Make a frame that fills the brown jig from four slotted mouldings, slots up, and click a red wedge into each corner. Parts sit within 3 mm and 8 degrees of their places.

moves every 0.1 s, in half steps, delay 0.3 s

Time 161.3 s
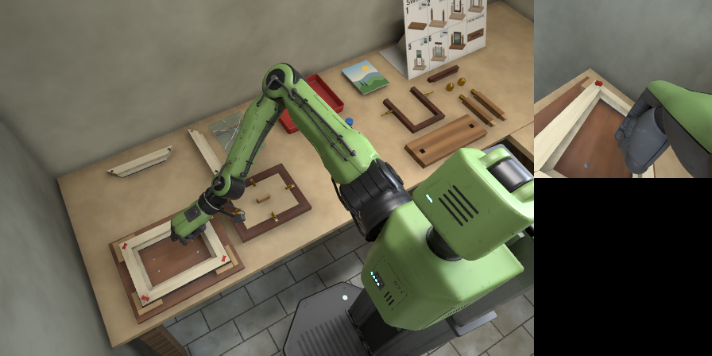C557 R444757358476597491418475449000t521544581i517547624m506543574r490540566e511676426

R506500499 B531501537
R506500501500500502500 B514500517
R504502504
hold
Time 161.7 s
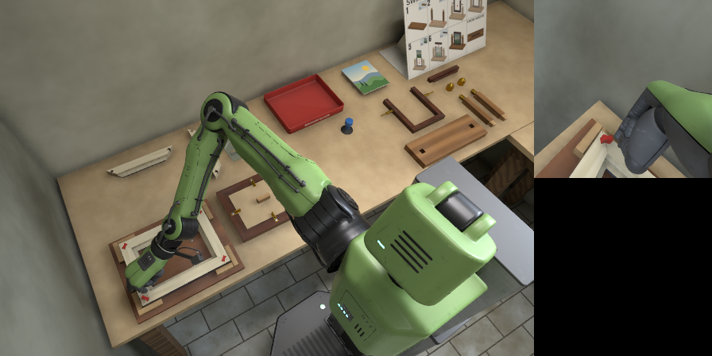C557 R421758325479597488427476436000t521544581i517547624m506543574r490540566e479675404

hold
hold
hold
hold
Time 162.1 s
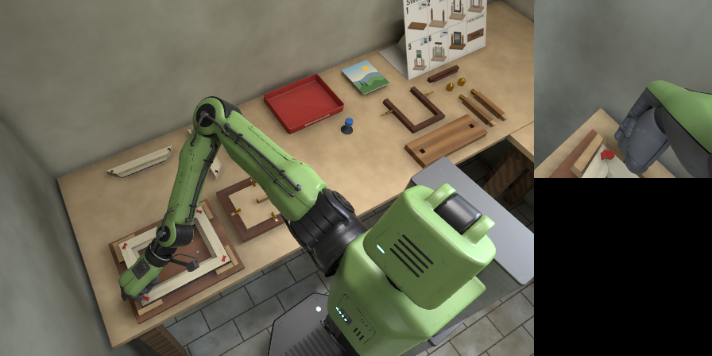C557 R420757323478597487428475435000t521544581i517547624m506543574r490540566e473676399

hold
hold
hold
R502514502
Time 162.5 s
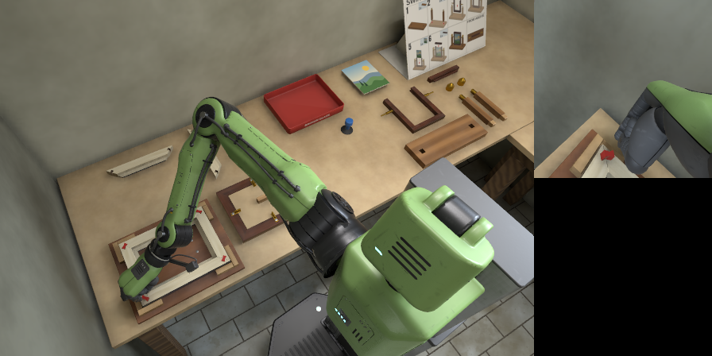C557 R420758322478597488428475435000t521544581i517547624m506543574r490540566e473676399

R505522510
R505522512500500502500
R503518508
R500512502
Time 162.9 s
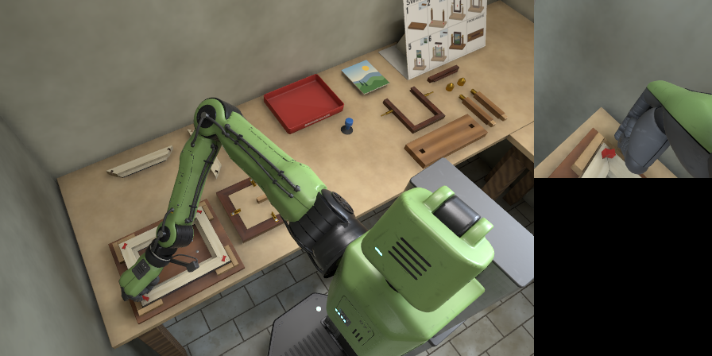C557 R420759323478597488428475435000t521544581i517547624m506543574r490540566e474677400

hold
hold
R498506496496494498500
R494508495492486495500
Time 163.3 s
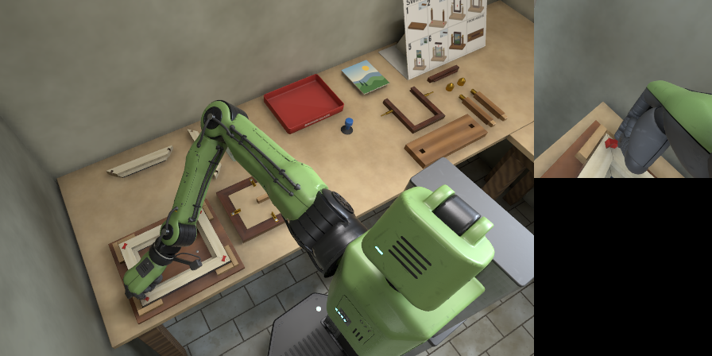C557 R421761325477597488428475435000t521544581i517547624m506543574r490540566e477681402

R494508497487480493500
R494508499487476493500
R496506502485474493500
R499502506485476493500
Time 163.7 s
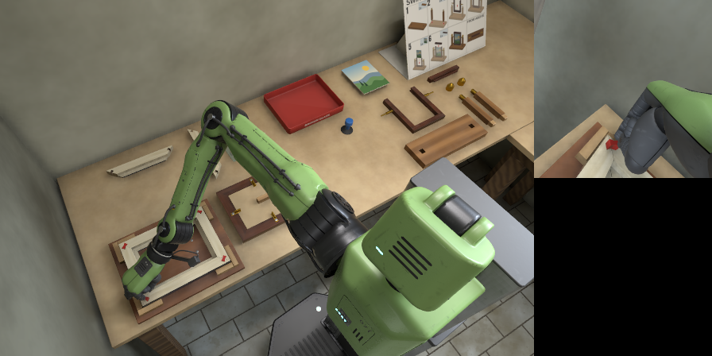C557 R421762324481596482432474432000t521544581i517547624m506543574r490540566e477681402

R501504506490486495500
R502508504494496499500
R502512502498506500500
R500514500500514500500
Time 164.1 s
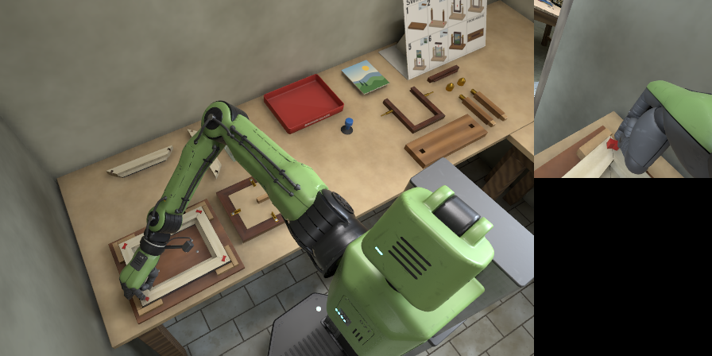C557 R420762325489595471442470424000t521544581i517547624m506543574r490540566e477682402

R500516498500518500500
R500516496500518502500
R502518498500518502500
R502518498500518502500
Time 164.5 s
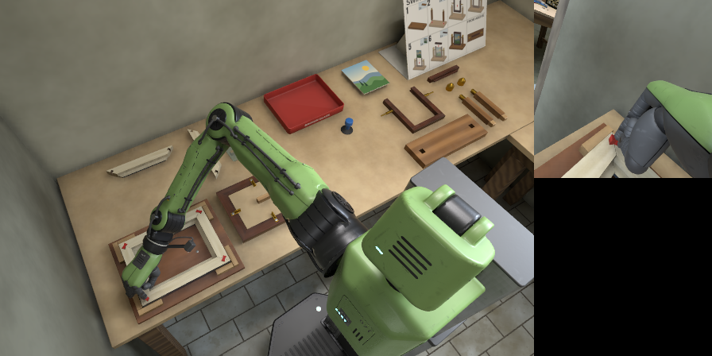C557 R421763326489594469440468426000t521544581i517547624m506543574r490540566e479685403

R502518498498514504500
R502520500498510504500
R502524504498508502500
R502526504498506500500i500501500
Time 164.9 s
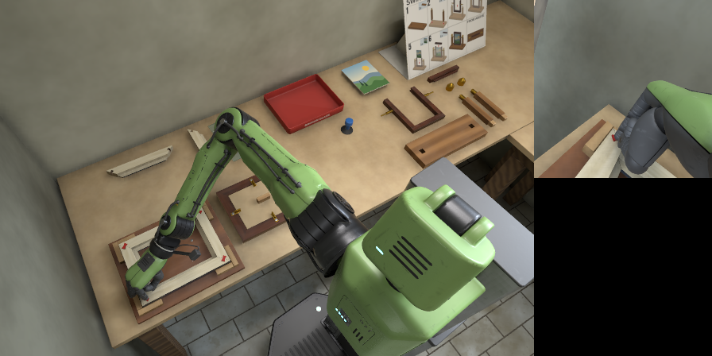C557 R421766325482594471430467436000t521544581i517547624m506543574r490540566e483691405

R502528504
R502528504502502498500
Ri500502501
R503528506i499504501
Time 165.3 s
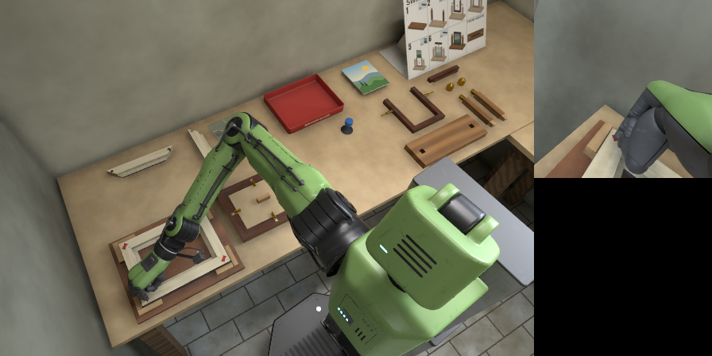C557 R421766325478593470429464440000t521544581i517547624m506543574r490540566e487697405

R501522506501498494500i500503501
R498514504503492494500i500502501
R496502500503484494500i500501500
R496494498503478494500i500503501
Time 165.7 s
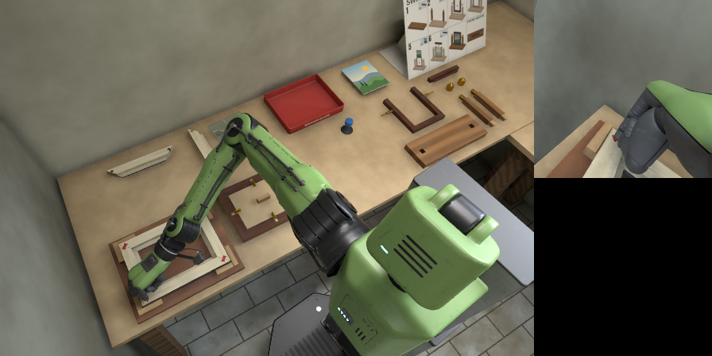C557 R421766325478593470428463441000t521544581i517547624m506543574r490540566e487697405

R496490498501476494500i499502501
R496486498500476496500i500499500
R496486500500476498500i500499500
R496486500500478498500
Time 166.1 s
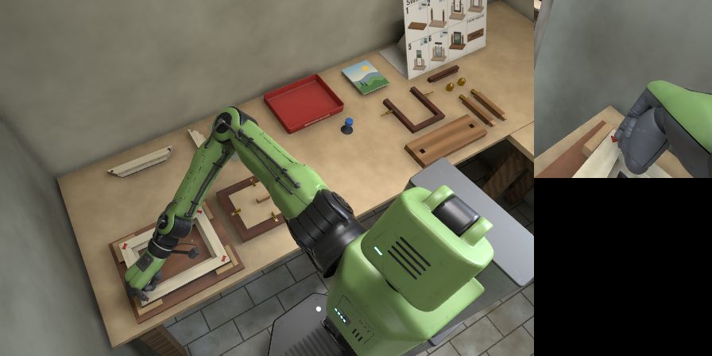C557 R421765325485594470435468431000t521544581i517548625m506543574r490540566e482690404

R498492498498486498500
hold
hold
hold
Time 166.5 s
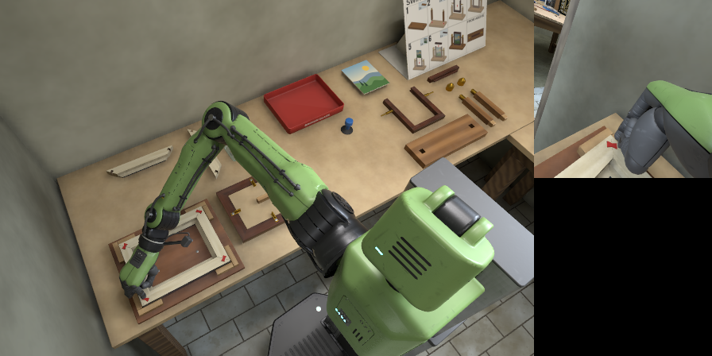C557 R421762325492594467446468422000t521544581i517547624m506543574r490540566e477682402

hold
hold
R483500509500502500500
R466496525500504498500
R451492540500506498500
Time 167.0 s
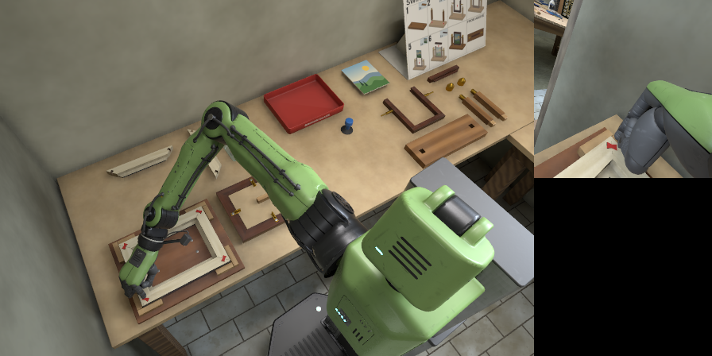C557 R421761325493594467447468422000t521544581i517548624m506543574r490540566e477682402

R444492555498510496500
R446498569498512496500
R451504580500512496500
R455506586500514498500
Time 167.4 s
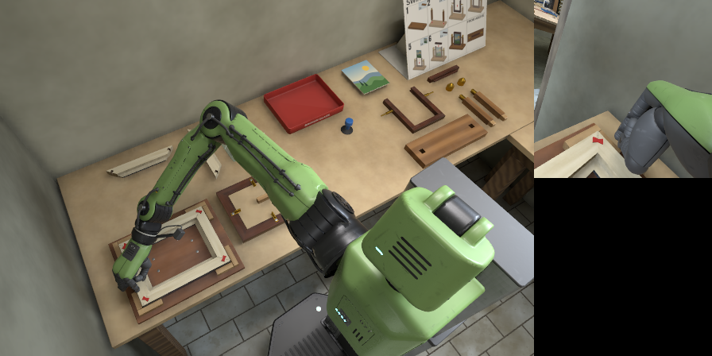C557 R415760331493594467444468423000t521544581i517548624m506543574r490540566e476680401

R461508586500514498500
R472510575502514498500
R483514562502512498500
R490514545502508500500
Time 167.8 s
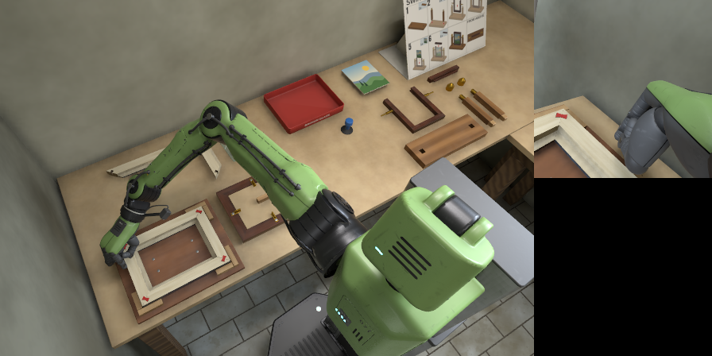C557 R404759347492594466437469429000t521544581i517548624m506543574r490540566e476681402

R493510533500506500500
R495508516500504500500
hold
hold
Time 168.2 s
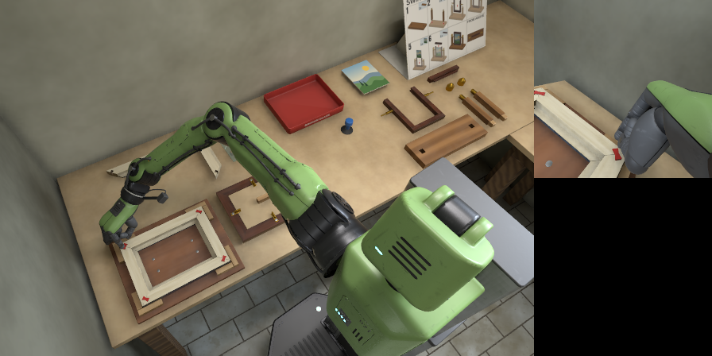C557 R400761361491594467431470434000t521544581i517547624m506543574r490540566e478683402

hold
hold
R498502500
R496502502
hold
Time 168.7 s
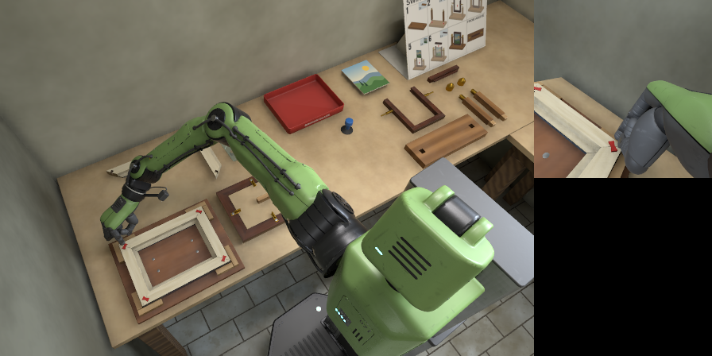C557 R400761363490594467430470435000t521544581i517548624m506543574r490540566e478684403

hold
hold
R500510498503498506500
R502518496505496512500
R502522496505500512500
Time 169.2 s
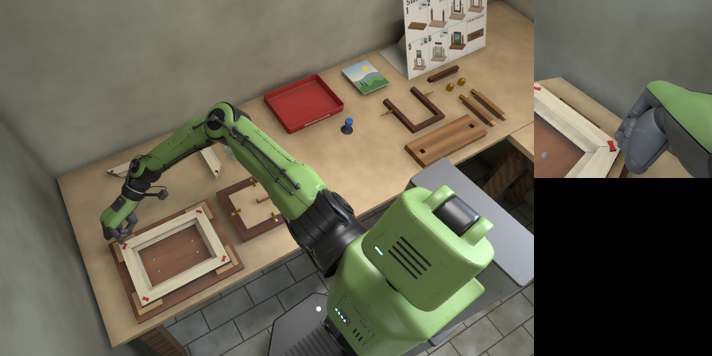C557 R400761363490594467430470435000t521544581i517547624m506543574r490540566e478684403

R500520498503504508500
R500520500502506504500
R498522500500508502500
R500522500500508500500
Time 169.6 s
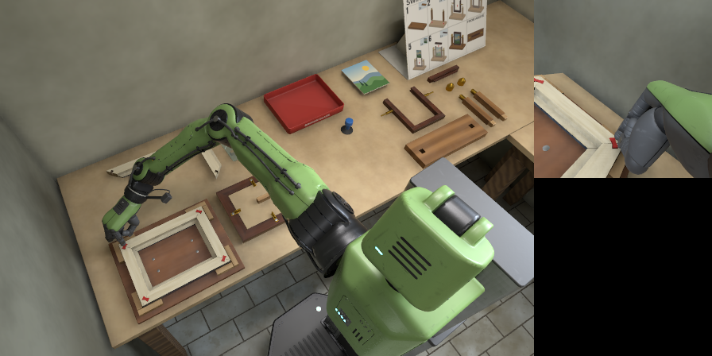C557 R400764363485594470432468434000t521544581i517547624m506543574r490540566e480686403

R500522502500508500500
R500526502500506500500
R500530504500506498500
R502532504502506498500
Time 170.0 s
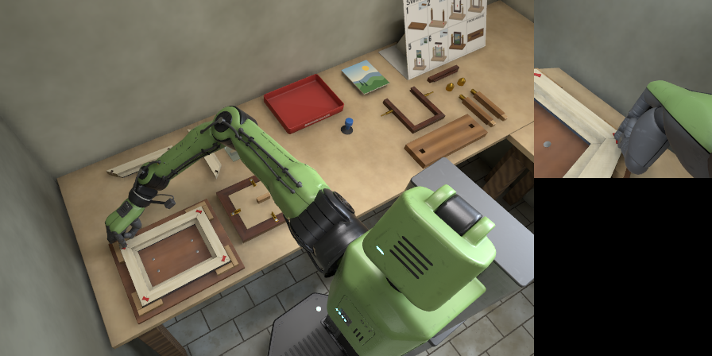C557 R400766363481594471430466437000t521544581i517547624m506543574r490540566e482689404

R502534504
Ri499502501
R500532504
R500524504502498496500
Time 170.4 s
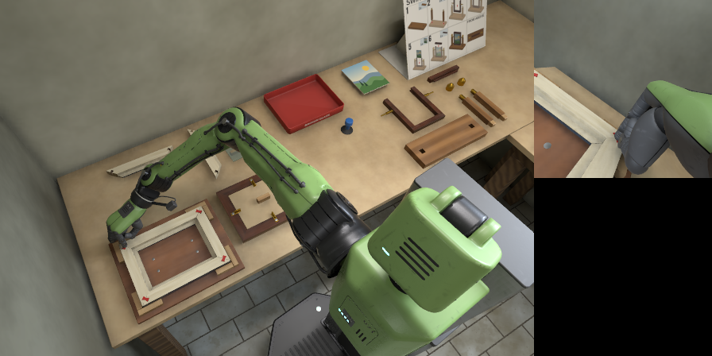C557 R400766363479593471428465440000t521544581i517547624m506543574r490540566e483691404

R498516502502492496500
R496506500502490496500i500501500
R496494500500488496500i500501500
R496480500500484496500i500499500
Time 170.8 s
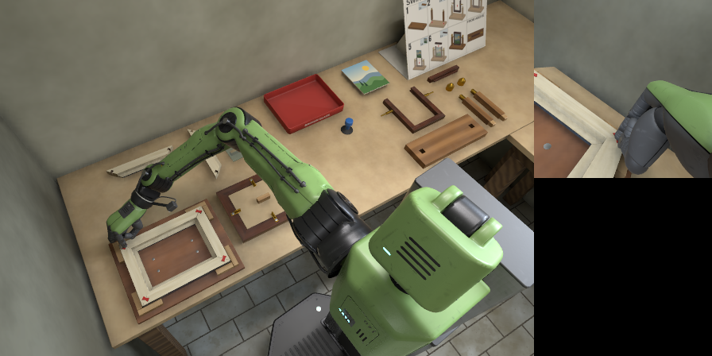C557 R400766363479593471428465440000t521544581i517548625m506543574r490540566e483690404

R498472498500482498500i500500501
R498482498
hold
R498502500
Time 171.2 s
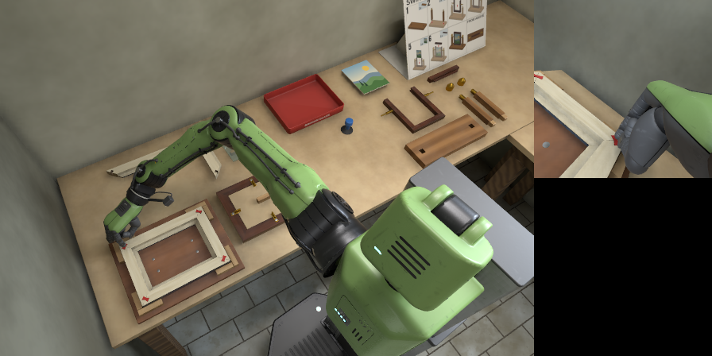C557 R400765363483594470432467435000t521544581i517548624m506543574r490540566e480687403

R498502500500500500500
hold
hold
R498502500
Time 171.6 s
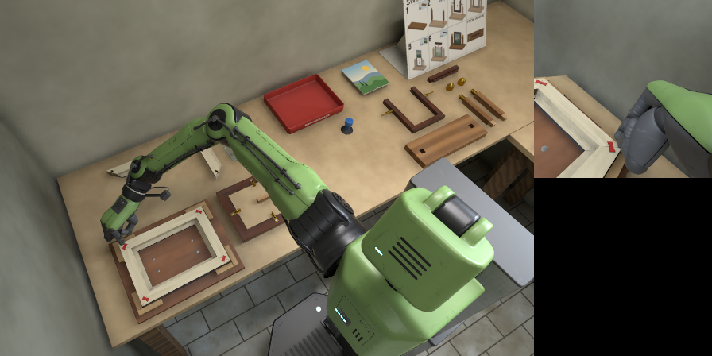C557 R400761363486594469436467430000t521544581i517547624m506543574r490540566e479685403

R498492500e498486500
R498478500e498470500
R498462498e498458498
R500452498e496450498
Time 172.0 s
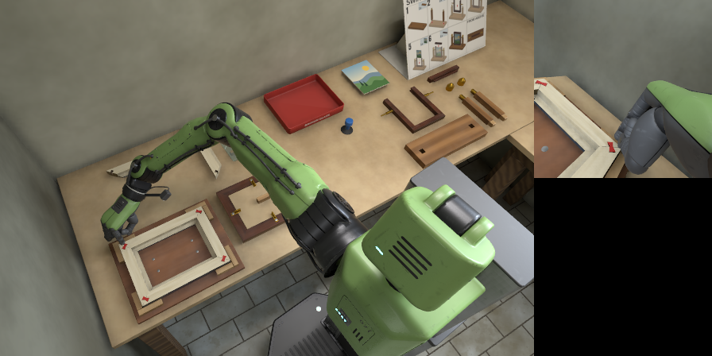C557 R400761363486594469436467430000t521544581i517547624m506543574r490540566e479685403

R500446500e494446497
R500450500e496448498
R500454500e498452498
R502456498e498452498
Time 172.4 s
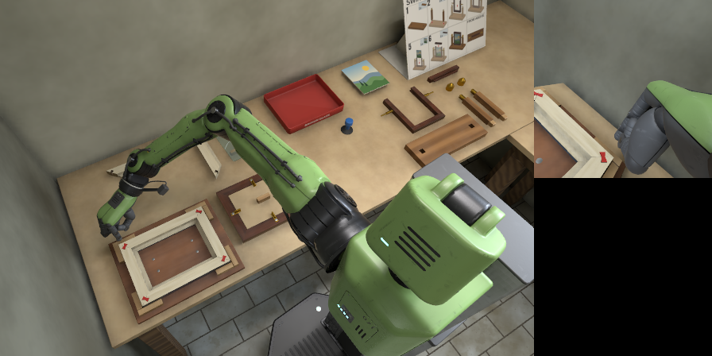C557 R400753363486594469436467430000t521544581i517547624m506543574r490540566e479677403

R502456498e498452498
R502458500e498454500
R502456500e498452498
R502456500e498452498
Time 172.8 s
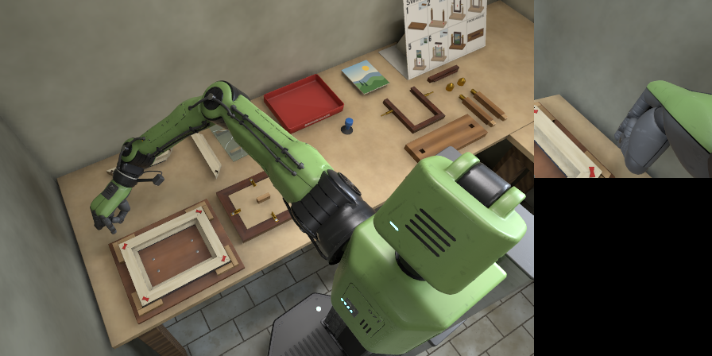C557 R399742363486594468437467430000t521544581i517547624m506543574r490540566e478666403

R500462500e500456500
R500474500e502464502
R500488498
hold
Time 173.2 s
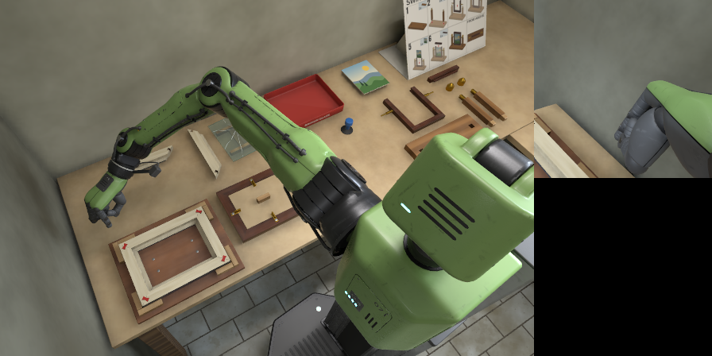C557 R399732363487594468437467430000t521544581i517547624m506543574r490540566e479656403

hold
R496504500
hold
hold
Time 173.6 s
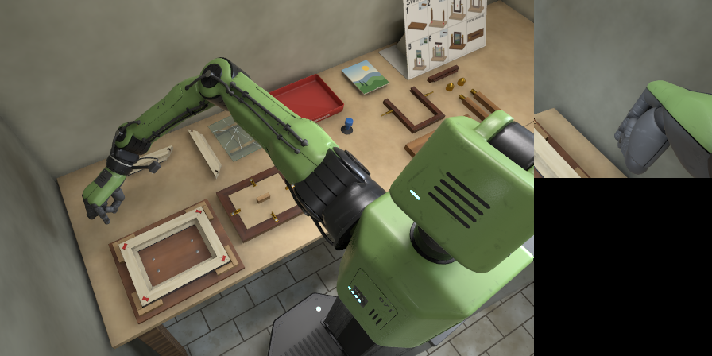C557 R400728363486594469436467430000t521544581i517547624m506543574r490540566e479652403

R509512507500498500500
R521526516498496498500
R536542527498496498500
R549552536498494498500
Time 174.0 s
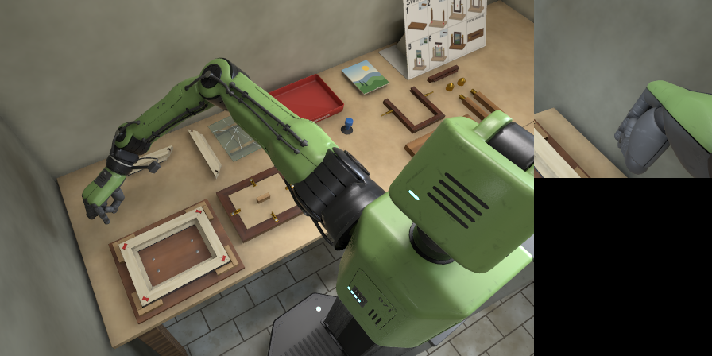C557 R400728363486594469437467430000t521544581i517547624m506543574r490540566e479652403

R560558541496492496500
R566560543496492496500
R568558542498494498500
R570554542498494498500
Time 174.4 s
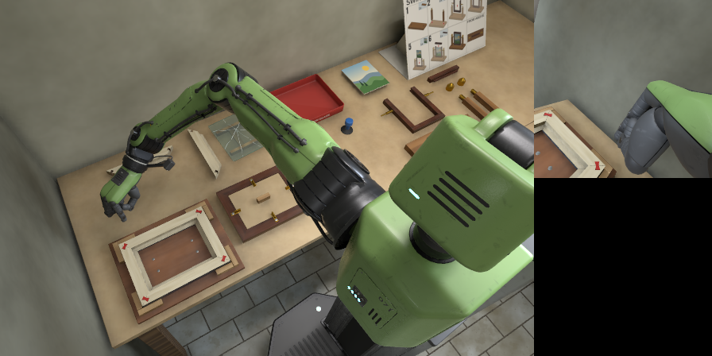C557 R409737370488594467439467428000t521544581i517547624m506543574r490540566e483657405

R574552542498494498500
R576550542498494498500
R576548542498494498500
R576546540498496498500
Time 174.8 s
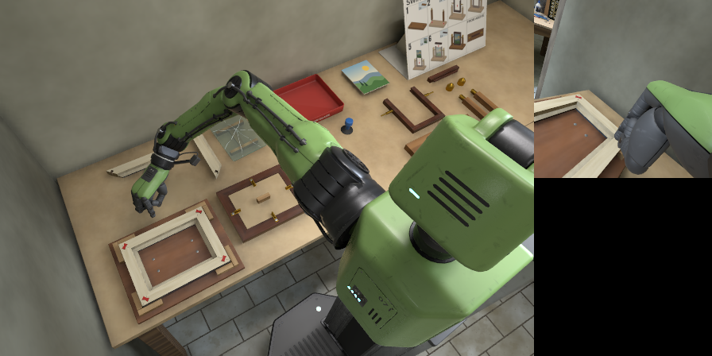C557 R424748379491593464442466426000t521544581i517547624m506543574r490540566e491664407

R569538534498496498500
R559530529498496500500
R542524523
R529518516
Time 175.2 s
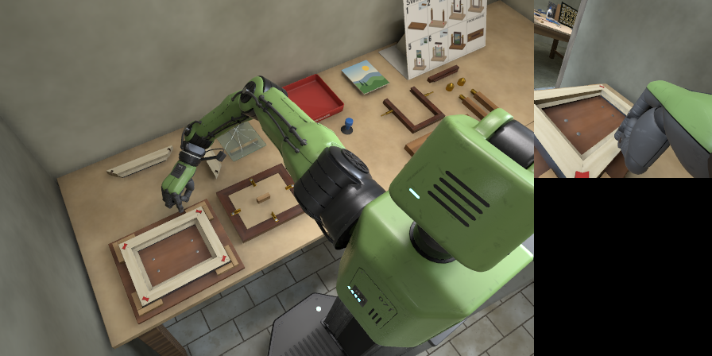C557 R441757387493592462444465425000t521544581i517547624m506543574r490540566e499670409

R515512507
hold
hold
hold
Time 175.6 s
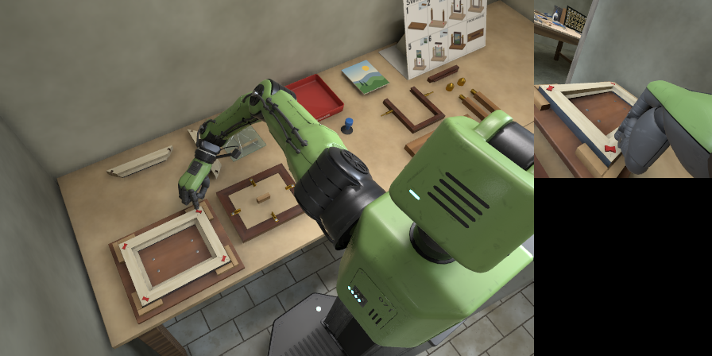C557 R450761391493592461445464425000t521544581i517547624m506543574r490540566e505673410

R498510500506498503500
R498518500510496505500
R498522500510500505500
R498522500506504503500
R500522500502506504500
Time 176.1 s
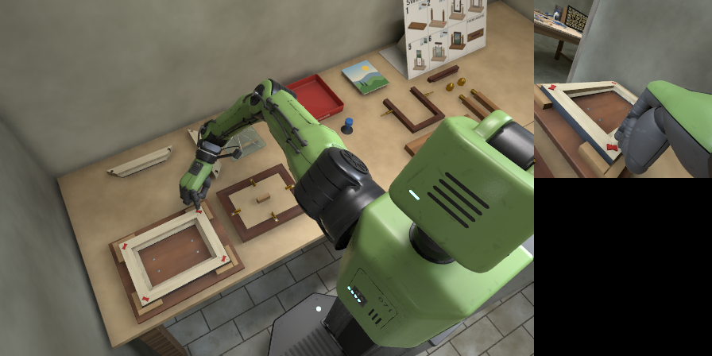C557 R450762391493592462446465424000t521544581i517547624m506543574r490540566e505673410

R500520500502506502500
R500518502502506500500
R500516502500506500500
R500518504
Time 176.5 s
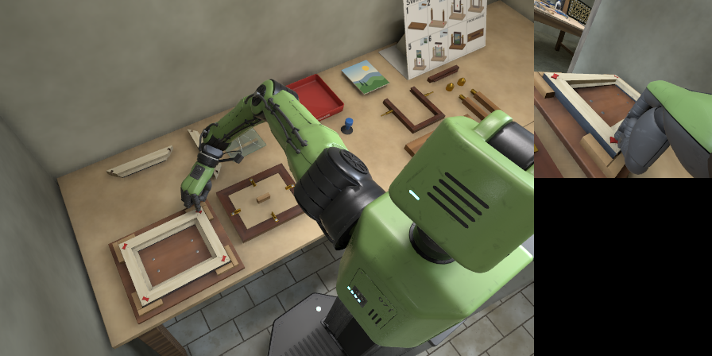C557 R450765391489594467446467423000t521544581i517547624m506543574r490540566e506674410

R500520504502504500500
R500520504
R500520504i500501500
R500520504502504498500
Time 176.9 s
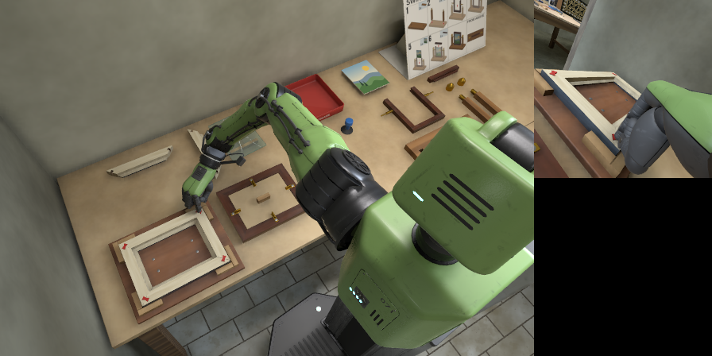C557 R450766392488594468443467425000t521544581i517548624m506543574r490540566e507675410

R498518502i499501500
R498514502502500498500i499502501
R498508500502496500500
R496502500500494500500
